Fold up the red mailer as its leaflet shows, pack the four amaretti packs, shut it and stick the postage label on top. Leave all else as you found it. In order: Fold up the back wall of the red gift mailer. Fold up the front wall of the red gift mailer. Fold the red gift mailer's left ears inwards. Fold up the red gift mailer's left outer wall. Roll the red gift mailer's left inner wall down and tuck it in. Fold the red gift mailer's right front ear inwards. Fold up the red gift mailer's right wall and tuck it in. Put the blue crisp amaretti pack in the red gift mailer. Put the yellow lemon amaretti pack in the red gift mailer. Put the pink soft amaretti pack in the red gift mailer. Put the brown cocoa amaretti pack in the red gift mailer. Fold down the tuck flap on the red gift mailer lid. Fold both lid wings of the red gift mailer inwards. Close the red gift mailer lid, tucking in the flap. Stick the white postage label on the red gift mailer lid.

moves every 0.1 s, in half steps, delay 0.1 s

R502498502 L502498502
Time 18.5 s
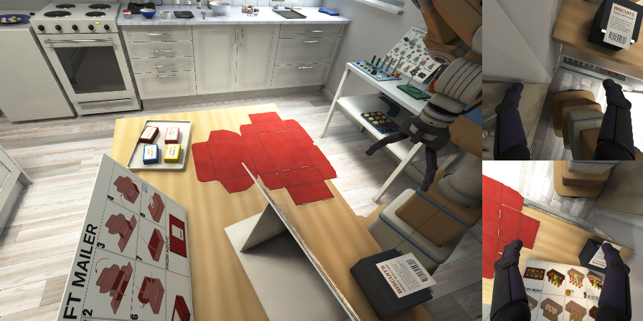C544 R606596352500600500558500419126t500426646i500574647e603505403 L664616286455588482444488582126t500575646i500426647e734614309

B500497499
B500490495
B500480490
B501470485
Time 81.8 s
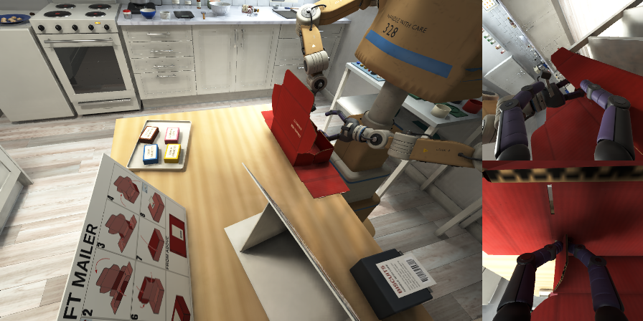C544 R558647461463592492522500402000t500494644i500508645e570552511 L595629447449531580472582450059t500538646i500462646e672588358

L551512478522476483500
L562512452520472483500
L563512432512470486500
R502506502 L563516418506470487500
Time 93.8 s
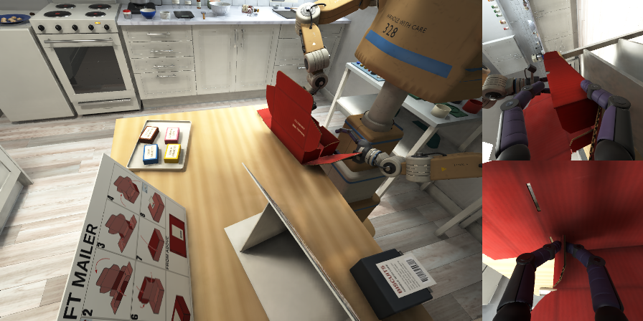C544 R558645461463593492522500402000t500491646i500505645e569550511 L606639431449524582495595469059t500538646i500462647e682585354

L481498470
L482498472500502500500
L486496476
L511494492t500501501
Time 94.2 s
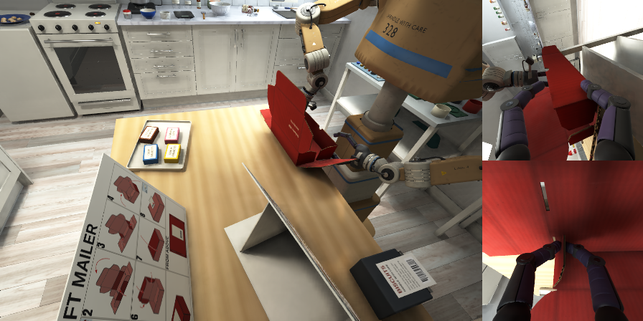C544 R558645461463593492522500402000t500491646i500505645e569551511 L602639424450524583495595470059t500538646i500462647e678583351

L536490509498498500500
L530492514
Lt500499500
hold
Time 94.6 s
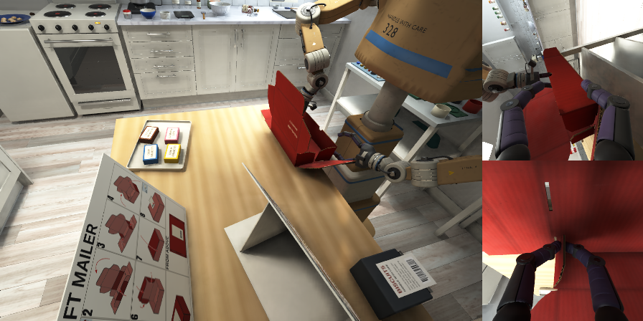C544 R558644461463593492522500402000t500491646i500505645e569551511 L606638425450524583495595469060t500539646i500462647e682582350

hold
hold
L502496502
R501496504
R499488504500504500500 L502498502
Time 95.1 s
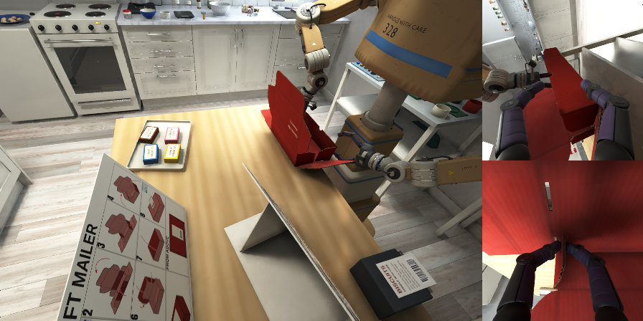C544 R558645461463593492522500402000t500491646i500505645e569550511 L606638425450524583495595469060t500538646i500462647e682582350

R495480507500506500500
R490476503
R488478500
R494486499
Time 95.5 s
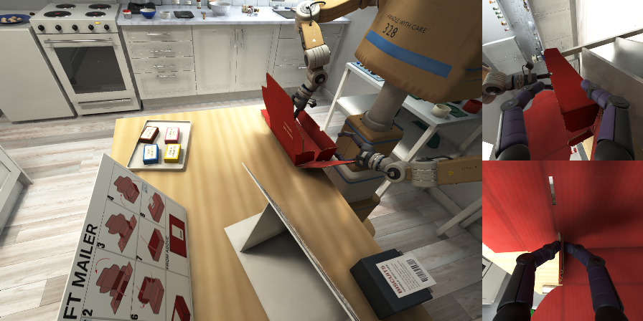C544 R557641462463593493519500402000t500491646i500505645e569549511 L606638425450524583495595469060t500538646i500462647e682582350

R498494502
hold
hold
hold
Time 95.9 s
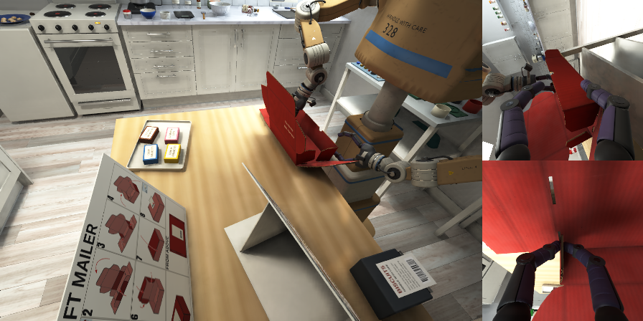C544 R556640462463593493519500402000t500491646i500505645e568548511 L606638425450524583495595469060t500538646i500462647e682582350

hold
Rt500508497i500488494
Rt500501500i500499500
Rt500498500i500502500
Rt500496500i500504500
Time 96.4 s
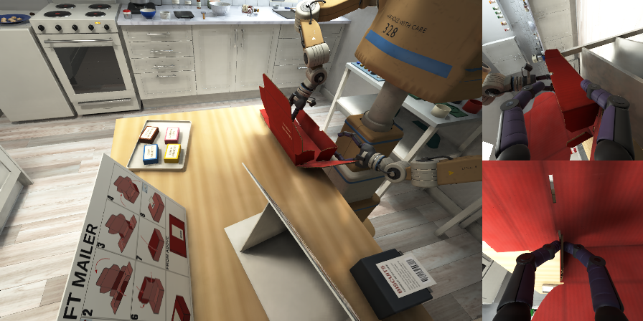C544 R556640462463593493519500402000t500490647i500506645e568548511 L606638425450524583495595469060t500538646i500462647e682582350

Rt500491499i500510500
Rt500491499i500511501
Rt500495499i500508501
Rt500499500i500504501
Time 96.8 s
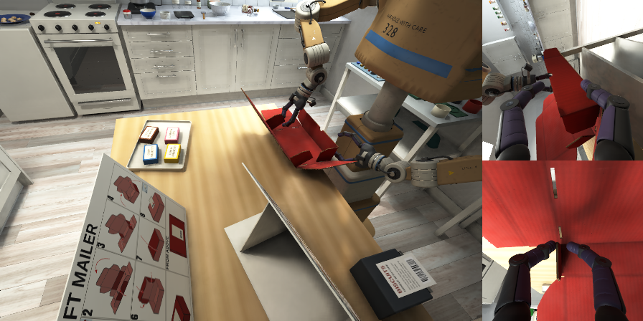C544 R556640462463593493519500402018t500481646i500516646e568548511 L606638425450524583495595469060t500538646i500462647e682582350

hold
hold
R503498504
R503502506500498500500
R503504506500496500500
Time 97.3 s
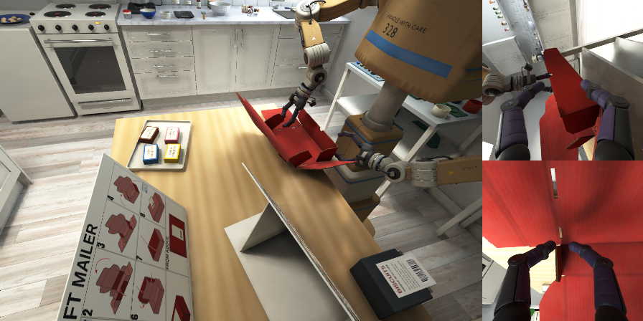C544 R556640462463593493519500402020t500481646i500518646e568548512 L606638425450524583495595469060t500538646i500462647e682582350

R505506507500496500500
hold
hold
hold
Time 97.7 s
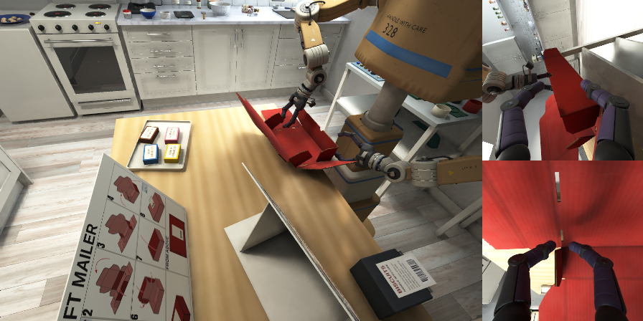C544 R556641463463593492521500402020t500481646i500518646e568549513 L606638425450524583495595469060t500538646i500462647e682582350

R499494504500492500500t500505500i500496500
R495490507500486500500
R493488507498484500500t500505500i500496500
R491488507498486500500t500505500i500496500
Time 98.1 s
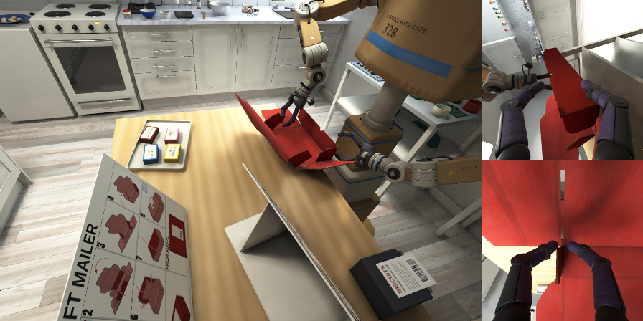C544 R556640463464593490528500404013t500485646i500515646e567547514 L606638425450524583495595469060t500538646i500462647e682582350

R495492505t500505500i500496500
R499496504t500505500i500496500
Rt500505500i500496500
Rt500505500i500496500
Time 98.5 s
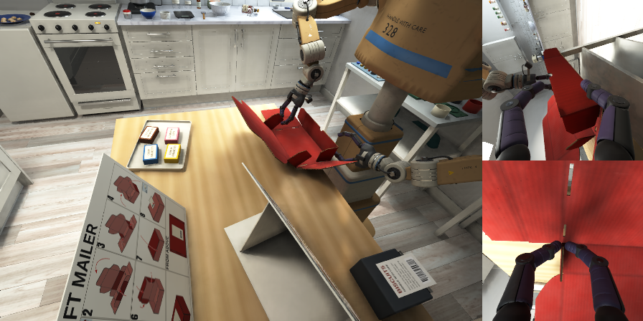C544 R554639464464593488533500405003t500491646i500511646e566546517 L606638425450524583495595469060t500538646i500462647e682582350

Rt500501500i500495500
Rt500505497i500491496
Rt500511494i500482491
R504500501t500517490i500477486
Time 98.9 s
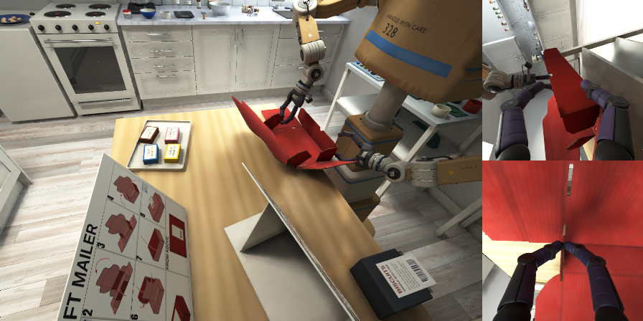C544 R554639464464593488533500405000t500493646i500508646e566546517 L606638425450524583495595469060t500538646i500462647e682582350

R512506500500504500500
R518516499500508500500t500517491i500477487
R520522497500510500500t500511495i500484492
R520524497500512500500t500509496i500487494e511518478
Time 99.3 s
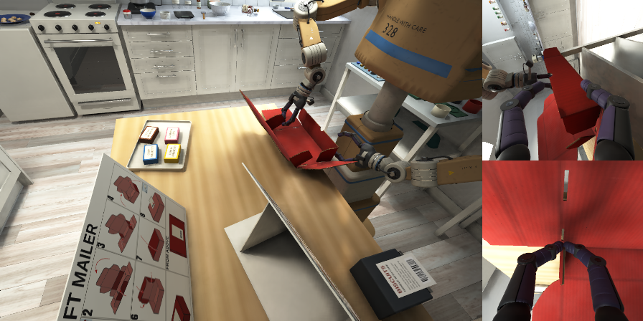C544 R557642463464593489529500404000t500494645i500507646e567548516 L606638425450524583495595469060t500538646i500462647e682582350

R516526496500512500500t500511495i500484492e513518476
R512524496500512500500t500507497i500489495
R508518499t500509496i500486493
R504508501t500511494i500484491
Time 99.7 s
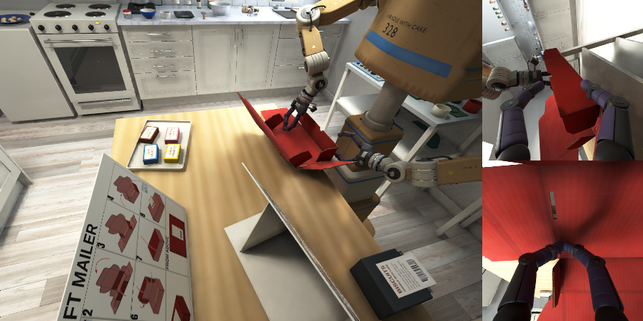C544 R560648462463593492520500402000t500496645i500506645e570552511 L606638425450524583495595469060t500538646i500462647e682582350

R502510502t500507497i500488495
R502512502t500503499i500494498
R502512502i500495498
hold
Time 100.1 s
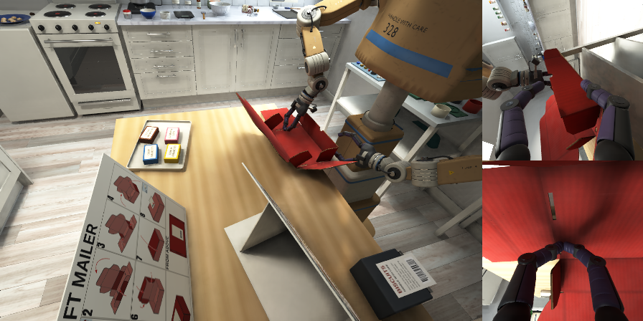C544 R560648462463592493520500402000t500495644i500507645e570553511 L606638425450524583495595469060t500538646i500462647e682582350

hold
R503508504
R501502506t500498500i500499499
R501496508t500490502i500507501
R501490508t500485502i500512502
R501484508t500485502
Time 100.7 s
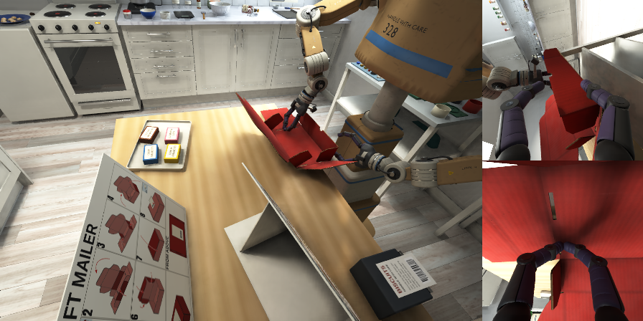C544 R559648462463593492520500402000t500493644i500509645e570553512 L606638425450524583495595469060t500538646i500462647e682582350

R499482508i500507501
R499482506t500497500
R499484506
R495484505500494500500t500501500
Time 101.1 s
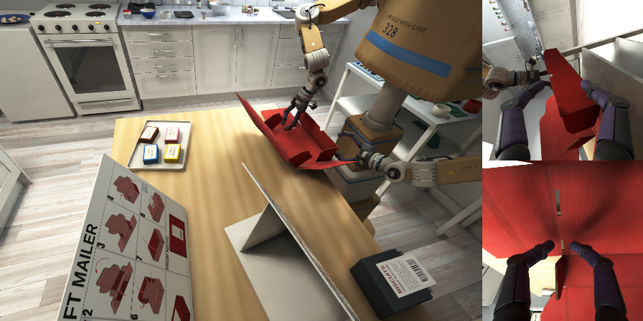C544 R559645464463593492521500402024t500479646i500519647e569551513 L606638425450524583495595469060t500538646i500462647e682582350

R486482502500488500500
R482482501500486500500
R482482503500486500500
R484484502500486500500
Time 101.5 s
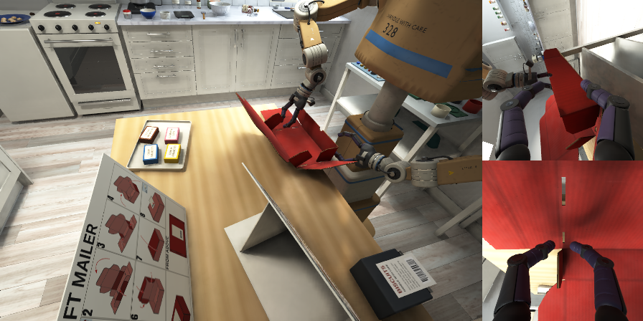C544 R556641464464593490527500404023t500480646i500520647e567548515 L606638425450524583495595469060t500538646i500462647e682582350

R482484503500488500500
R490490501500492500500
hold
hold
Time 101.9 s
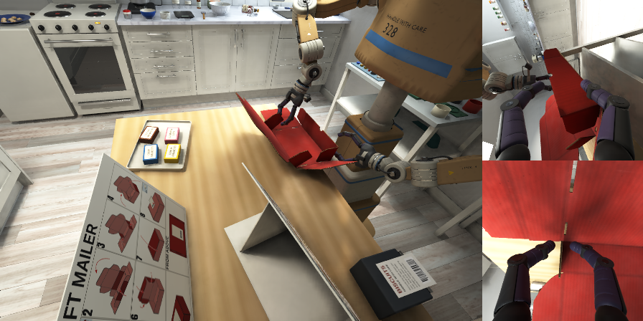C544 R553639464465593487536500407023t500480646i500520647e566545518 L606638425450524583495595469060t500538646i500462647e682582350

R501496504t500505500i500494500
hold
R499498504t500506500i500494500
R501498504498498500500t500506500i500494500
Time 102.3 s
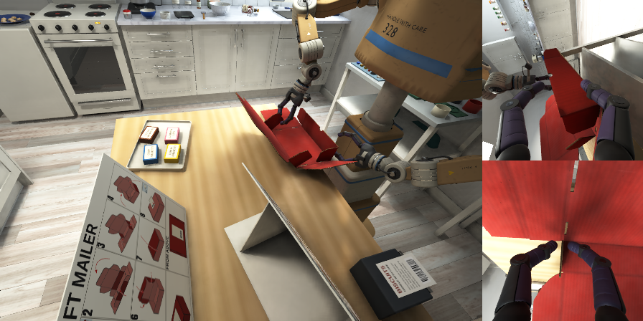C544 R553639464465593487536500407014t500484646i500515647e566545518 L606638425450524583495595469060t500538646i500462647e682582350

Rt500505500i500494500
R500496502500500500500t500506500i500494500
Rt500505500i500494500
R502498502t500505500i500495500
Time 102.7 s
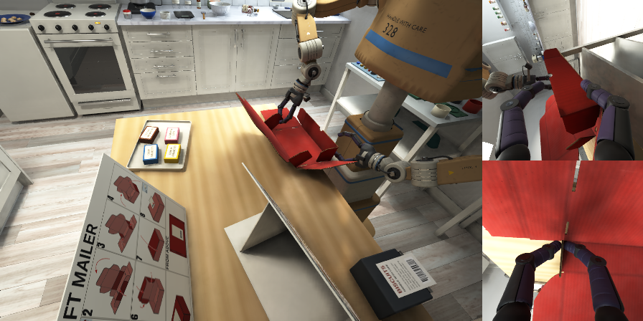C544 R552639464465593486536500407001t500491646i500509647e566545519 L606638425450524583495595469060t500538646i500462647e682582350

Rt500506497i500490495
R504500501t500512493i500481489
R512506500500506500500t500516490i500474484
R522514499500510500500i500476486
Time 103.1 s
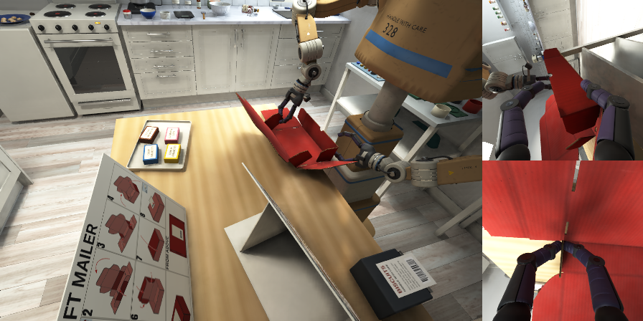C544 R553639464465593487536500407000t500493646i500507646e566545519 L606638425450524583495595469060t500538646i500462647e682582350

R526520496500514500500t500516491i500476486
R526524496500514500500t500516492e512520472
R521526495500514500500
R517526493500514500500
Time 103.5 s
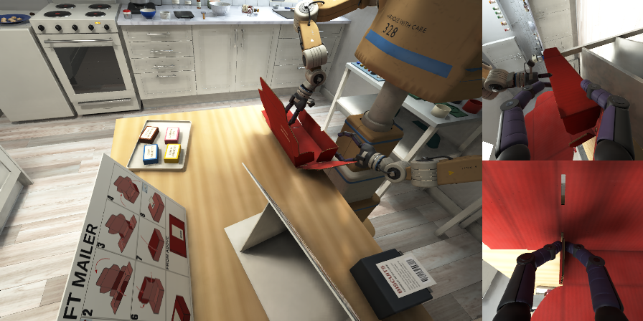C544 R558644463464593490526500403000t500493645i500506646e568549515 L606638425450524583495595469060t500538646i500462647e682582350

R510516497
hold
hold
R502498502
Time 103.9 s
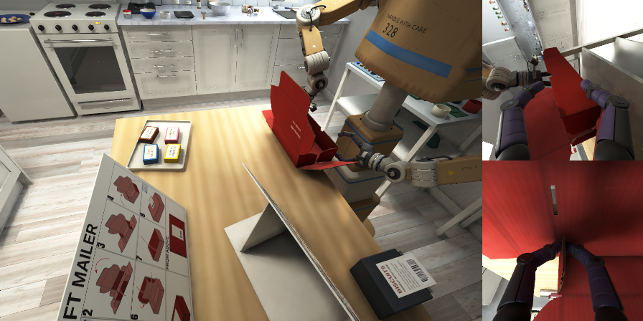C544 R559647462463593492521500402000t500493645i500506646e570552511 L606638425450524583495595469060t500538646i500462647e682582350

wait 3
R502500502 L505482532495500507500
R502502502 L507468560488500514500e507504509
R503504504 L499468573486500516500e500512516
L486474573490500514500e492522529
